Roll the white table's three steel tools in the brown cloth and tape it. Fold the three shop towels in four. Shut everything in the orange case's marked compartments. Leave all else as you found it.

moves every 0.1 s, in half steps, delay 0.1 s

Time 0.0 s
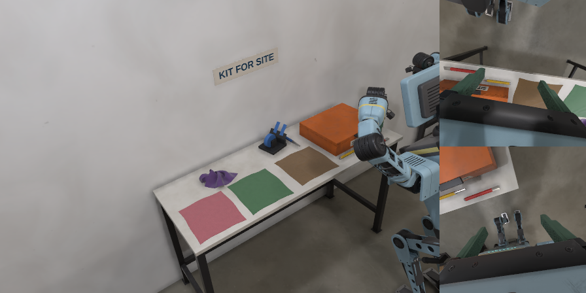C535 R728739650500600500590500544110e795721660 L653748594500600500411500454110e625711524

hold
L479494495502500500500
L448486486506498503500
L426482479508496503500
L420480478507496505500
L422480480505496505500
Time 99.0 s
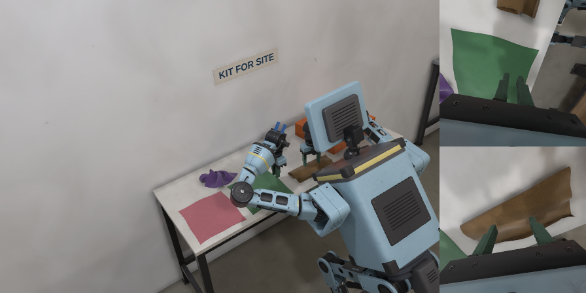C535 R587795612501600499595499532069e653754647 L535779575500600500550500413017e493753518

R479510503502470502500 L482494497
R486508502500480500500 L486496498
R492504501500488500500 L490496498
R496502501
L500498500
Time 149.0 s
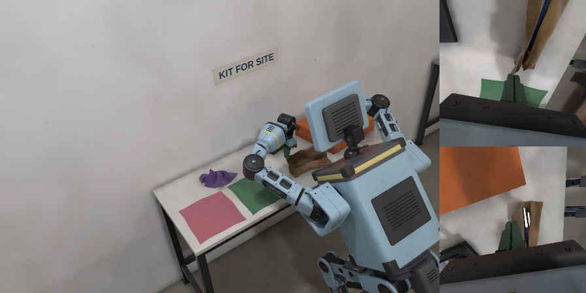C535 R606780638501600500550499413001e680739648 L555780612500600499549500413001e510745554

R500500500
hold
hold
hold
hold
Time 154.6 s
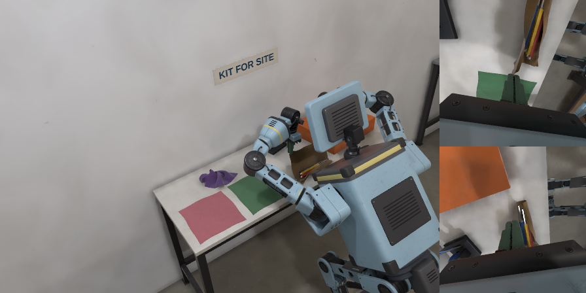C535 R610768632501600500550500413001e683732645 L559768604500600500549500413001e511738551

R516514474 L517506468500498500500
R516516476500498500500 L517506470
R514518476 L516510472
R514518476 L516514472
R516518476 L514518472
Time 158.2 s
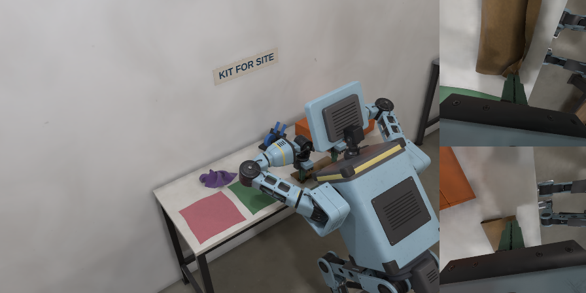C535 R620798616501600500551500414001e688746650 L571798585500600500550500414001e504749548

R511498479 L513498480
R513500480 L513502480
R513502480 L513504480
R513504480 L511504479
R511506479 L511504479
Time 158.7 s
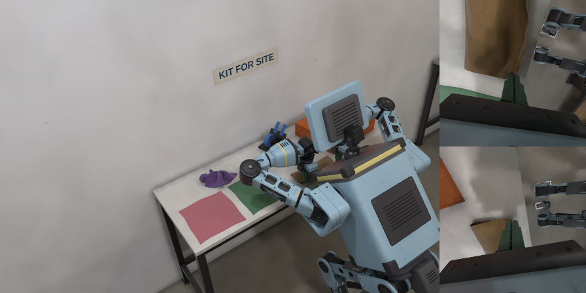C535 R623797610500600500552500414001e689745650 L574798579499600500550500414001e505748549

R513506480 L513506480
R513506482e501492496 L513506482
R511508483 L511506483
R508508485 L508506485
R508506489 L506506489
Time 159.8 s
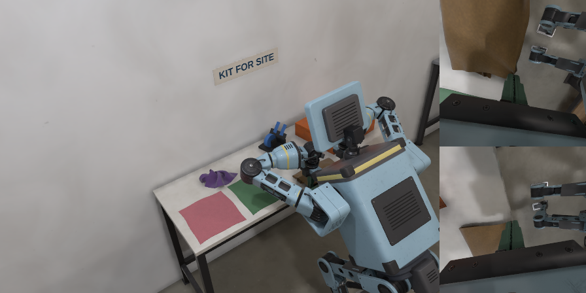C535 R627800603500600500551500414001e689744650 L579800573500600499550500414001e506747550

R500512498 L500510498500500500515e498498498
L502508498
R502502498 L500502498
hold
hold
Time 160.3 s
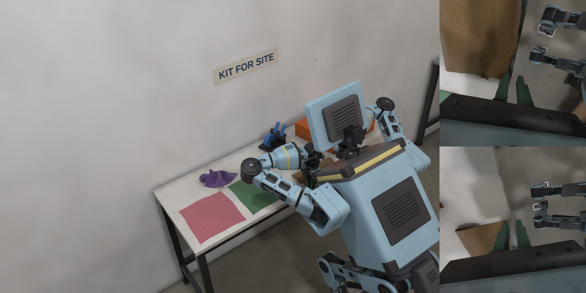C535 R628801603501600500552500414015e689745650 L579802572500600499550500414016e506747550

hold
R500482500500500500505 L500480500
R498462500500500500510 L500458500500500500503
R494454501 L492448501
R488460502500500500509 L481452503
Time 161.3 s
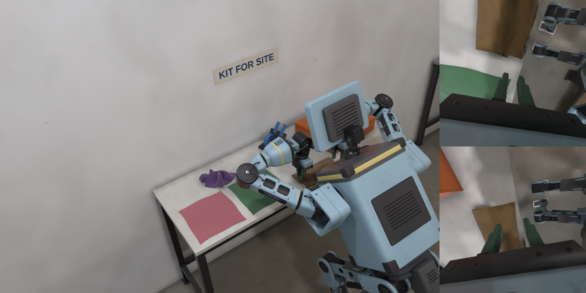C535 R617788605500600500553500415050e681738647 L563784574500600500550500414019e500745535

R438496511502498500505 L419472512e480508446
R434502508 L420478508
R434508508500498500503 L420482506
R434512506 L420484506498498502500
R437512504500500502503 L422488506
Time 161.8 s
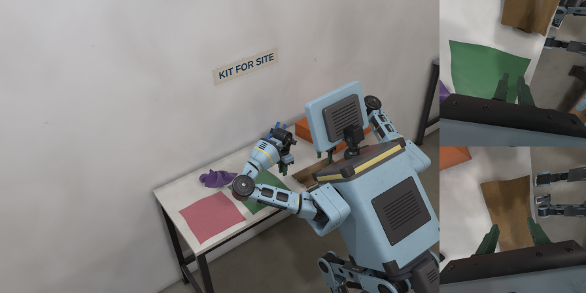C535 R600788607501600500554499416058e666739646 L541778576500600500551499414019e495749522

R443510503 L428490505500500500500
R451510503 L439492503
R465508503 L457494502
R479504503 L475496502
R492502501 L490496500
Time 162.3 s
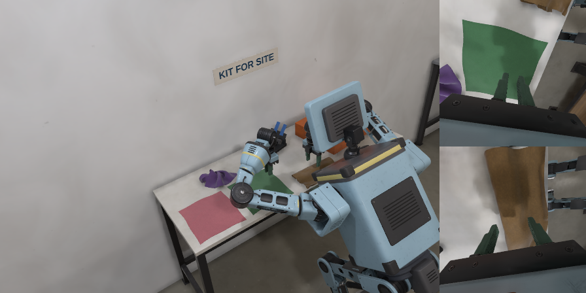C535 R589791608501600500554500416061e657740644 L527776577501600500551499414019e493752517

R498500500
hold
L500500500
R500504502
R497526504e498506502
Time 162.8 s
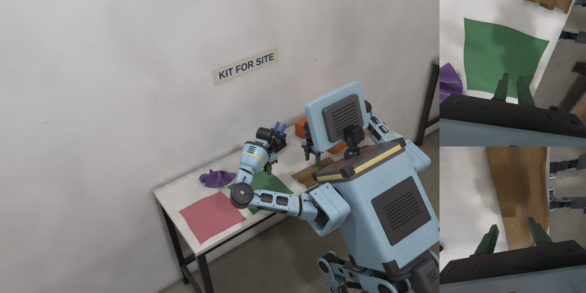C535 R588791608500600500554500416061e656741643 L527775577500600500551500414019e493753517

R495546505
R495536505
hold
hold
R500500498 L500500500
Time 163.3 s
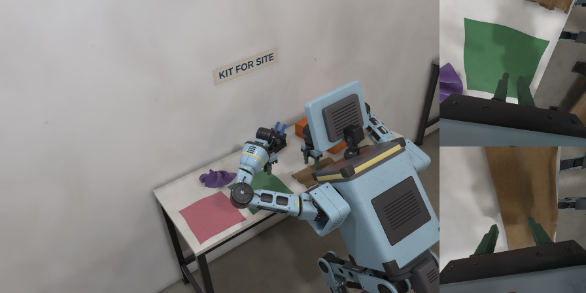C535 R587797609500600500554500416061e655743644 L527776577500600500551500414019e493752517

hold
R500506500
R500510500
R500512500
R500510500
R500510500
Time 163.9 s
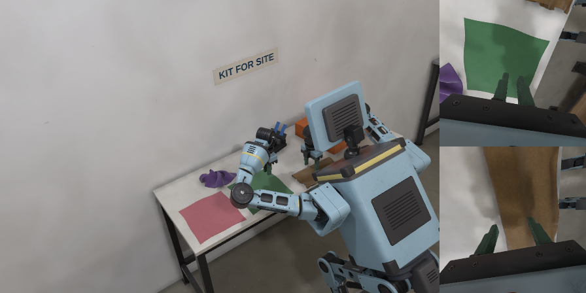C535 R587799609500600500554500416061e655744645 L527776577500600500551500414019e493752517

R500512500
R500512500
R500512500
R500510500
R500510500
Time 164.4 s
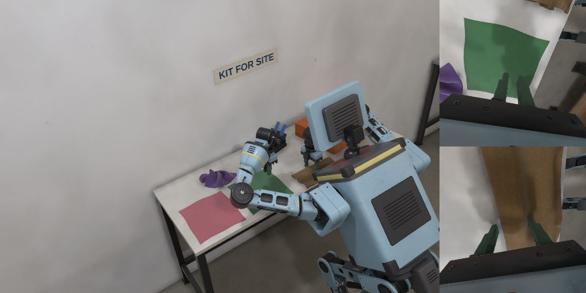C535 R587802609500600500554500416061e655746645 L527776577500600500551500414019e493752517

R500508500
hold
hold
hold
R500502502500500500489
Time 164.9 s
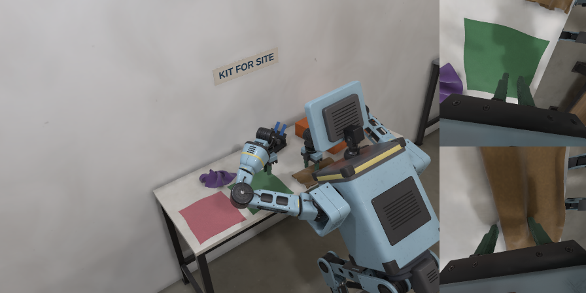C535 R587804609500600500554500416061e655747645 L527776577500600500551500414019e493752517

R500502502500500500481
R500500502
R497502504502500500490
R497502504502500500490
R499502504500500500490
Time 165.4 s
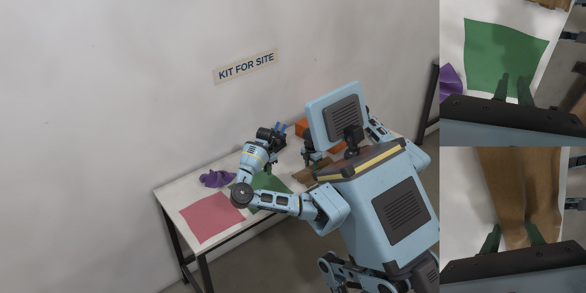C535 R587803609501600500554500416048e655747645 L527776577500600500551500414019e493752517

R500502502500500500500
hold
hold
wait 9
R500500502
R500498502
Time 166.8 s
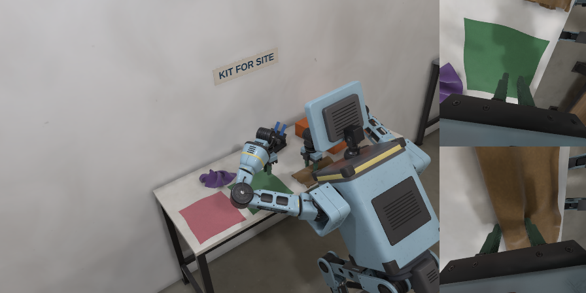C535 R587803609501600499554499416048e655747645 L527776577500600500551500414019e493752517

R500496502
R500492502
R498490502
R498484502
R498482500
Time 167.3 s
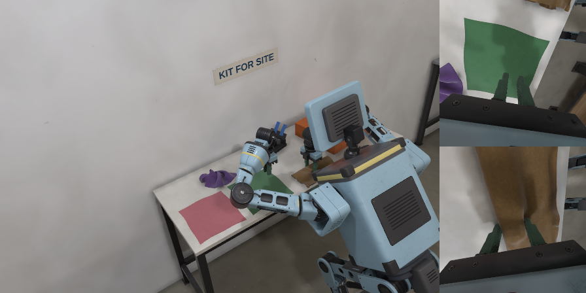C535 R587801610501600499554499416042e655746645 L527775577500600500551500414019e493752517

R498486502502500500490
R495484505502500500490
R493476509500500500490
R493472509500500500492
R493472509
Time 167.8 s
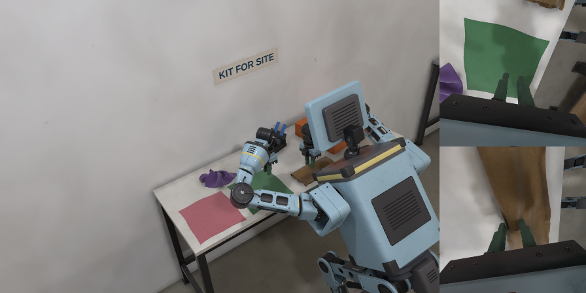C535 R585796611501600500554500416021e655743644 L527776577500600500551500414019e493752517

R491474509
R495484505
hold
R500500500
hold
R500500500 L500500500500500500503
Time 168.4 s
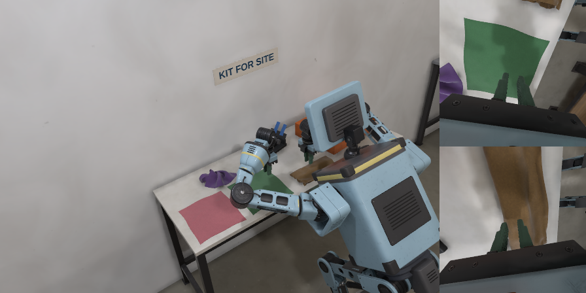C535 R584792612501600500554500416021e654742643 L527776577500600500551500414019e493752517

R516496498 L518506501
R541492498500502500500 L544512503
R555488500500504500500 L564518506
R559490499500504502500 L569520509
R561494497 L573524509
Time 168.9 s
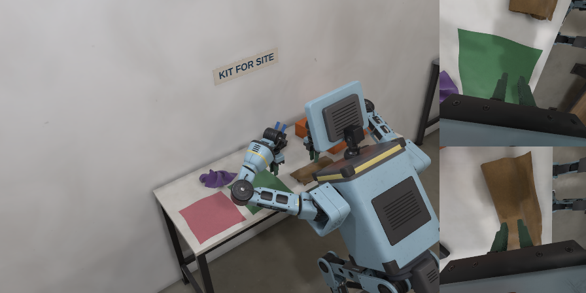C535 R593790612500600500553500415021e660741645 L537778578500600500551500414022e494752521

R563496498500502500500 L581528510e515486549
R563498498 L589532512
R563502498 L591534512
R557504497 L587532511502500498500
R551504498e546498501 L579528512
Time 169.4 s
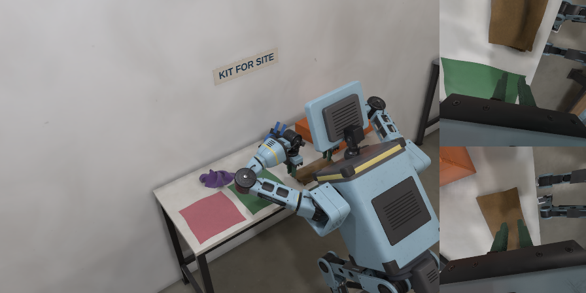C535 R611790612499600500552501414021e678742649 L561787582500600500551500414022e500749540

R539504498 L557522509
R527502498 L536514503
R512502498 L518506501
R504500499 L506502501
hold
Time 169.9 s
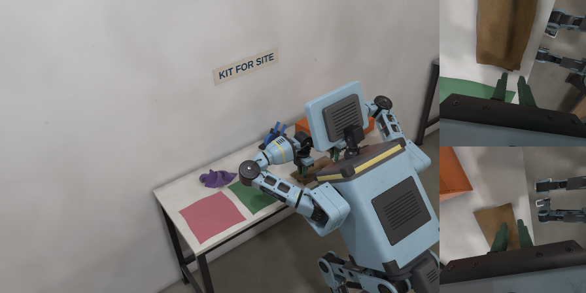C535 R617791611500600500552500414021e684742649 L571791583500600500551500414022e504748547

hold
R505520505 L510520498
R513540506 L521540497500498500497e506508515
R517548509500498500500 L523548497
R515544506500496500500 L519544497500498500500
R510534503 L513538496
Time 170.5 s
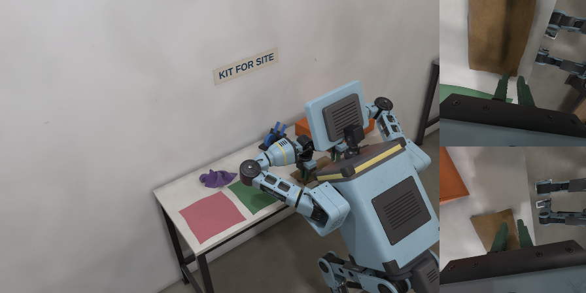C535 R620798613500600500552500415021e687747651 L574799582500600500552500414019e506751551

R502520502 L508528499
R500514500 L504518499
R500512500 L500510500
R500508500
hold
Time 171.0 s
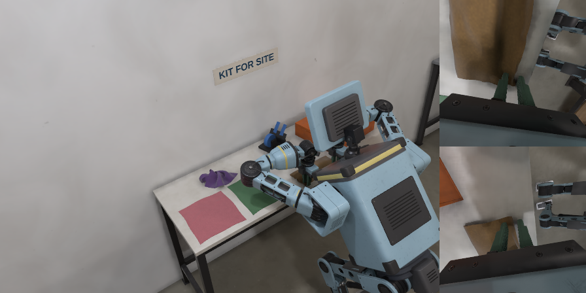C535 R621803613500600500553500415021e687749651 L576804582500600500552500415019e506754552

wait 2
R500500500 L500500500
R500502500 L500502500
R500504500 L500504500
R500504500 L500506500
R500506500 L500506500
hold
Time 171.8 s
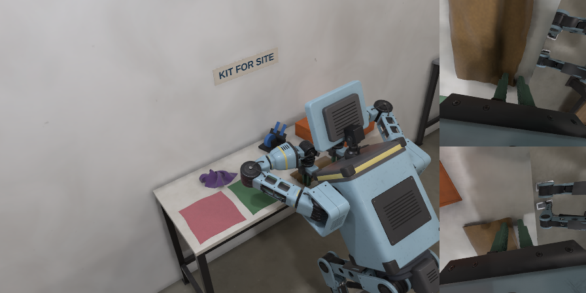C535 R621804613500600500553501415021e687750651 L576804582500600500552500415019e506754552

R500506500498500500496 L500506502500500500497
R500504502
R497504504500500500494 L498504502498500500496
R497504504 L497504504
R497504506500500498487 L497504506500500500494
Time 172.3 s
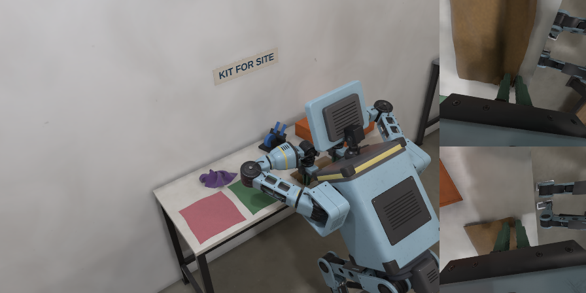C535 R620804613499600501553501415014e688750651 L575804582500600500552500415012e506754552

R497504508 L497504508500500500494
R497504506498500500500 L495504505498500500495
R497506506 L495506505
hold
R497504504 L498504502
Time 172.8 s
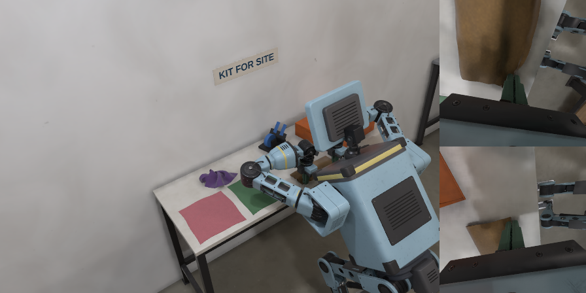C535 R620804615500600500553500415002e687750651 L575804584500600500552500415002e506754552

hold
R500504502
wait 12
R500502502 L498502502
R497486508 L495486507
R492466515 L492466515502498500500
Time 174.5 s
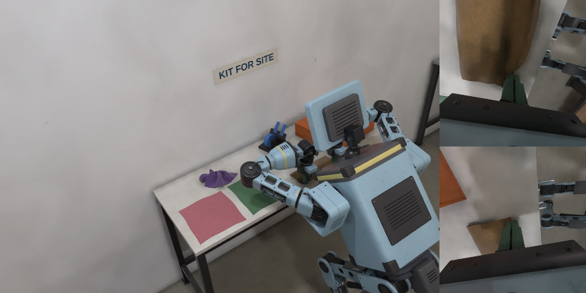C535 R620804615500600500553500415002e687750651 L575804584500600499552500415002e506754552

R486450522 L486450522
R482446526 L484446526
R479446531 L481444531
R478446539 L478446537498500500500
R475450543 L475452543
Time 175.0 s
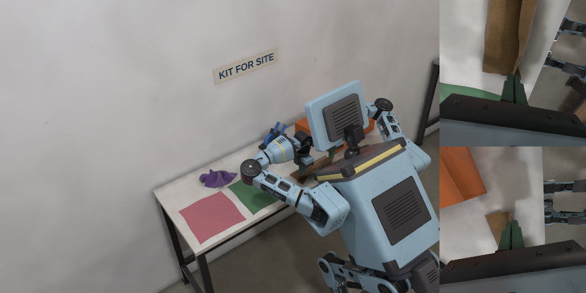C535 R615790622500600500553500415002e686745650 L570791591500600500553500415002e507748551

R470456548 L470458548
R466464553e475484494 L468464554
R465472559e477486494 L467472558
R465482557 L467482558
R468492552 L468490552e510496512
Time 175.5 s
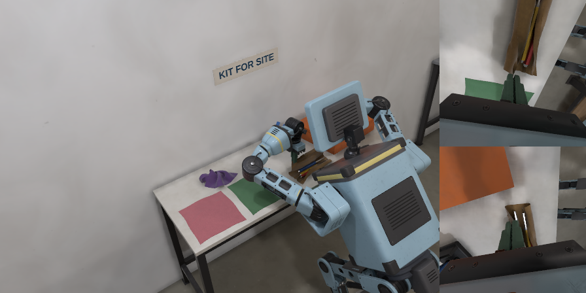C535 R606780636500600499553499415002e680742649 L562781605500600500553500415002e509747554

R476498539 L476496539e507496507
R484500526 L484500526
R492500511 L494502513
R497502504
hold
